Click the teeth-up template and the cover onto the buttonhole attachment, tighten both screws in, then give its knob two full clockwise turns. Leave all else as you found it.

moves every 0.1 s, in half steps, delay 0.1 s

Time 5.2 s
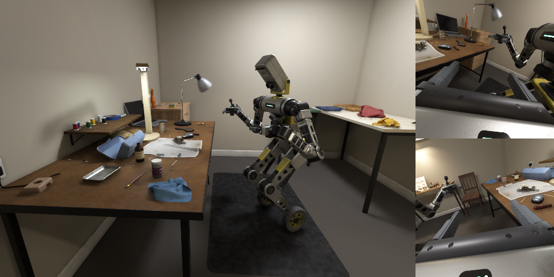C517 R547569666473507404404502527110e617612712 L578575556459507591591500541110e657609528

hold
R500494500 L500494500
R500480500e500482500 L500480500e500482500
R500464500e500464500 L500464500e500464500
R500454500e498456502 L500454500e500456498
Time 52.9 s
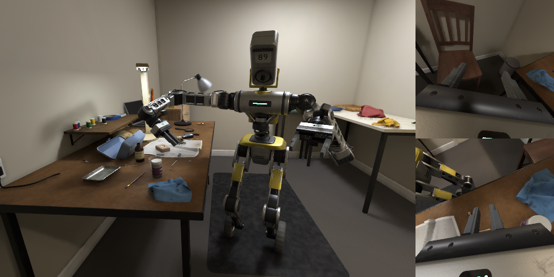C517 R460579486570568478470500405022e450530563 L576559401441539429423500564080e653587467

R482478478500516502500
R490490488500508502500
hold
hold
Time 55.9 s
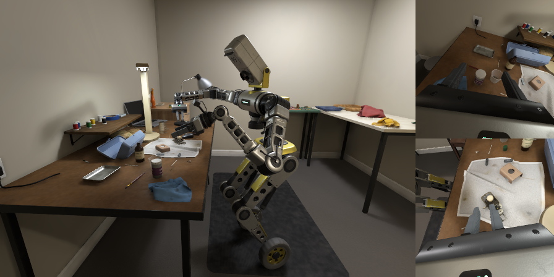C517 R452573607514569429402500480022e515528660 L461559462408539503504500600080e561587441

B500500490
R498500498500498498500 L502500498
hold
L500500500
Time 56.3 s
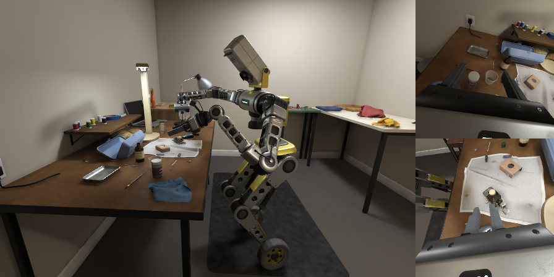C517 R454573611512569429401500484022e519528662 L458559466408539507508500600080e557587442

hold
hold
L500500502
L500504510500500498500
L500508524500500496477
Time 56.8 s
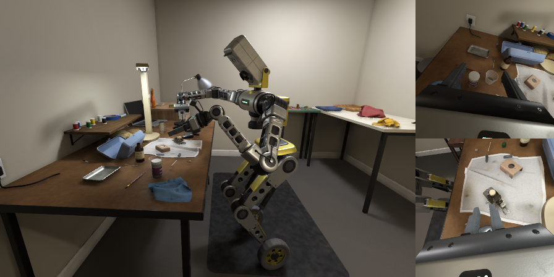C517 R454573611512569429401500483022e518528662 L458559467408539507508500600080e557587442

L498516544500498494500
L496526564500498492500
L496536580500500488500
L496544590498500486500
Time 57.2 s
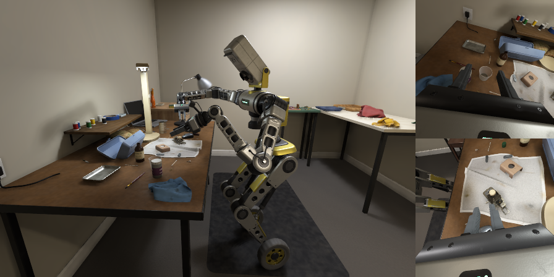C517 R454573611512569429401500483022e518528662 L458564478410544506507500600057e553589447

L496548590498498488500e464502530
L496548588500498488500e460458476
L498552584500500488500e448418442
L498558578500500488500e438408454
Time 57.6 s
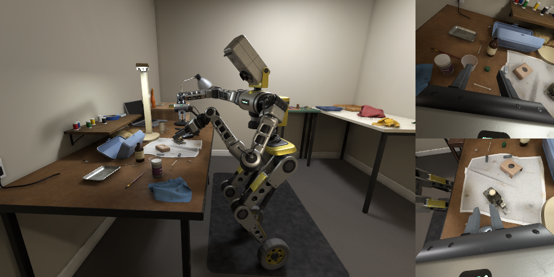C517 R454573611512569429401500483022e518528662 L457574498415552505506500600057e544587450

L498564578500498486500e432420486
L498568582500498486500e430438516
L498568580500500488500e438458534
L498566570500500490500e450474540
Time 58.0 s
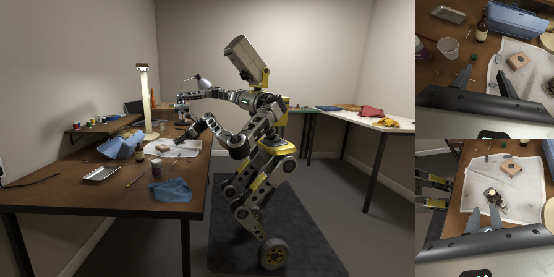C517 R454573611512569429401500483022e518528662 L457588515420560503504501600057e530570447

L498558554502500492500e464484536
L500546536502500494500e476488526
L500534520500500496500e484490516
L500522508e492490506
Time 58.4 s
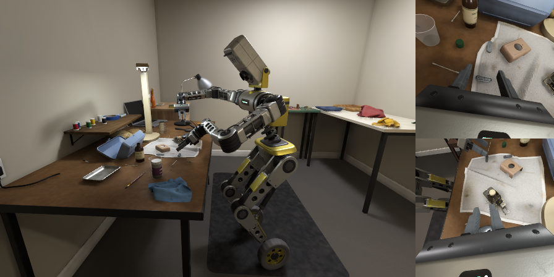C517 R454573611512569429401500483022e518528662 L456599526423564503504500600057e521566455

L500512504e496494502
hold
hold
hold
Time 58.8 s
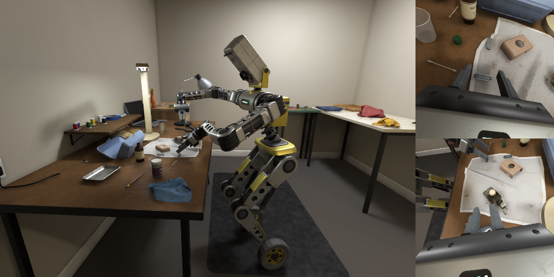C517 R454573611512569429401500483022e518528662 L456602526423564503504500600057e520565456

hold
L500504500
L502510500e498494498
L502518500e492484500
L500522500500500498500e490482500
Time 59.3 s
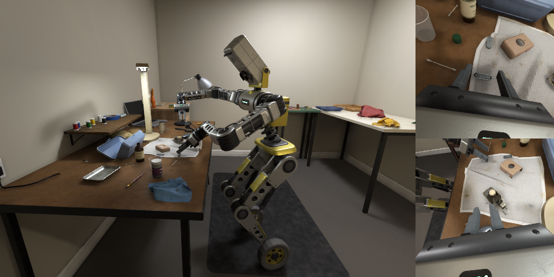C517 R454573611512569429401500483022e518528662 L457603526423564503504500600057e520564456

L500524502e492486502
L500520502e492484502
L500516500e494488502
L500510500e496492500
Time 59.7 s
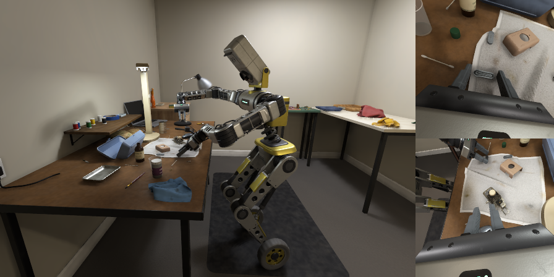C517 R454573611512569429401500483022e518528662 L456608527424565503504500600057e518561456

hold
hold
L500500500
L500498500500500500490
L500498500500500500490
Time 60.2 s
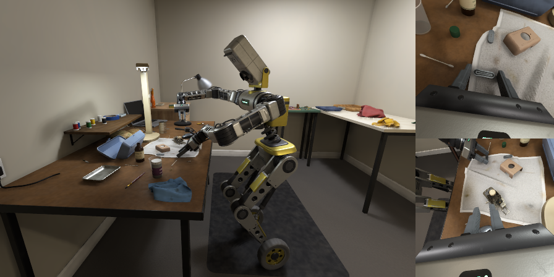C517 R454573611512569429401500483022e518528662 L456608527424565503504500600057e517560456

L500498498500500500490
L500498498500500500490
L500500500500500500490
L500500500500500500490
L500500500500500500490
hold
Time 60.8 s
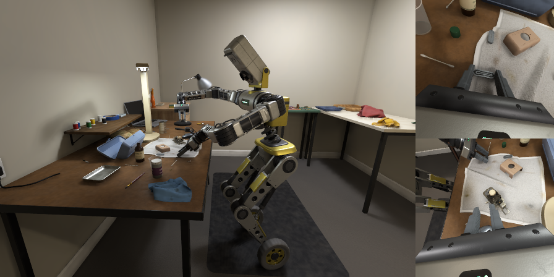C517 R454573611512569429401500483022e518528662 L457608526424565503504500600045e517560456

hold
L500494502
L500486504500502500500
L500476514500506500500
L498466526500512500500
L496456548500522500500
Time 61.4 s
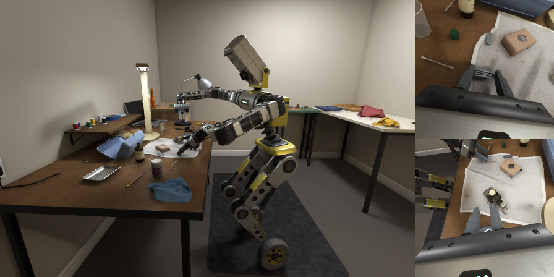C517 R454573611512569429401500483022e518528662 L457605528424565505506500600045e517558456

L496450570500534500500e480464516
L496452592500542500500e476462526
L496458604500548500500e474466538
L496468612500552500500e476470540
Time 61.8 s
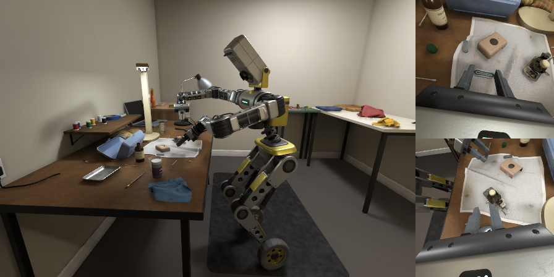C517 R454573611512569429401500483022e518528662 L456595542427565522529500596045e513552460

L494480612502554500500e476472550
L494494610502552500500
L496508602500548500500
L498520582500540500500
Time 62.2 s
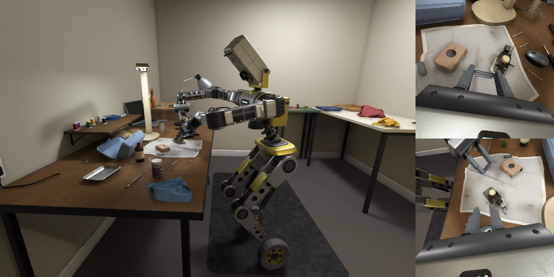C517 R454573611512569429401500483022e518528662 L455591567441565549563500577045e507546471

L498530560502530500500
L498534534502518500500
L500534516500508500500e500510516
L502526506
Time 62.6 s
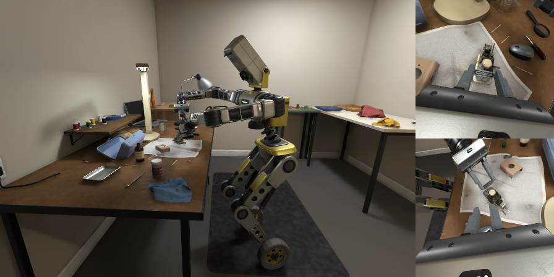C517 R454573611512569429401500483022e518528662 L454596581454564561580499560045e506546481

L500518502
hold
L500502498
hold
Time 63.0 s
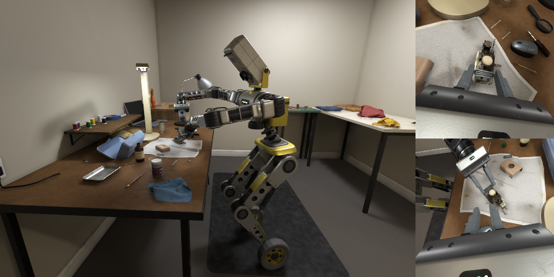C517 R454573611512569429401500483022e518528662 L454600581455565561580499560045e506548483

hold
L500504500
L500508502498500500500
L500512502
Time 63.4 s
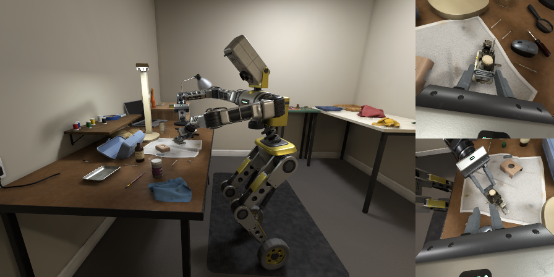C517 R454573611512569429401500483022e518528662 L454601581455565561580500560045e506548482

L500516502
L500514500
L500510500
L500508500
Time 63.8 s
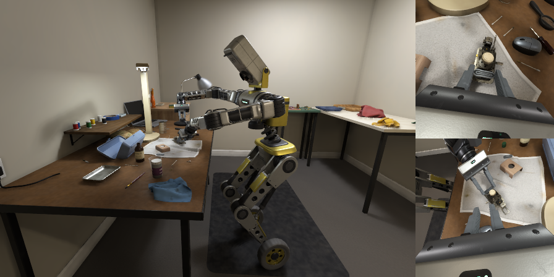C517 R454573611512569429401500483022e518528662 L455604582455565561580500560045e506550483

L500508500
L500506502
hold
L502502500
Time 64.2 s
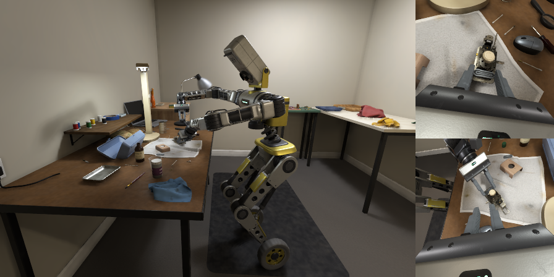C517 R454573611512569429401500483022e518528662 L454605582455565561580500560045e506551484

L502502496
L500504498
hold
L500506502
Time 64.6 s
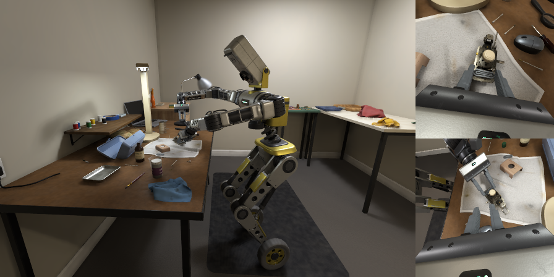C517 R454573611512569429401500483022e518528662 L455606581455565561580500560045e506551483

L500508502
L498512502
L498516502
L500516500498498498500
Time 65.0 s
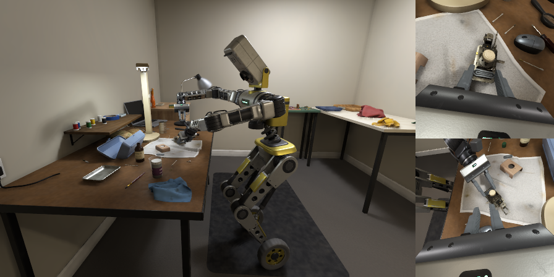C517 R454573611512569429401500483022e518528662 L454606582454564561580500560045e507552484

L500514498
L500506498
L502498498
L502494498
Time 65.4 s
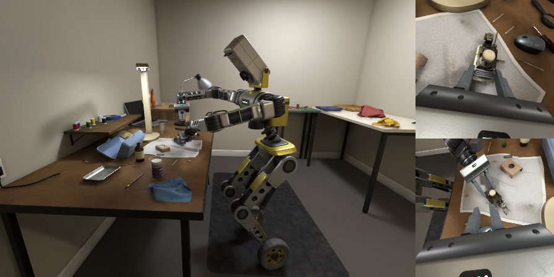C517 R454573611512569429401500483022e518528662 L454606582454565561580500560045e507552484

L500490498
L500490498
hold
hold
